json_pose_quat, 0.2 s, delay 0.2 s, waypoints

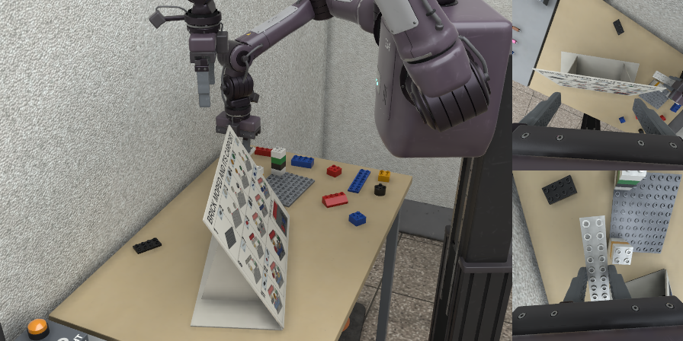R 441 -346 117, 1 0 -100, -93 38 -1, 31. L 483 -12 446, 0 0 -100, 0 -100 0, 110. Base. Camera 367 1148 902, 2 -87 -48, -100 -1 -1
{"right": {"position": [0.441, -0.346, 0.117], "rotation": [0.004, -0.557, 0.830, -0.002], "gripper": 0.031}, "left": {"position": [0.483, -0.012, 0.446], "rotation": [0.001, -1.000, 0.000, 0.001], "gripper": 0.110}, "base": [0.000, 0.000, 0.000]}

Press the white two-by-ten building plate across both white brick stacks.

{"right": {"position": [0.371, -0.392, 0.122], "rotation": [-0.001, -0.505, 0.863, -0.002], "gripper": 0.000}, "left": {"position": [0.483, -0.011, 0.445]}}
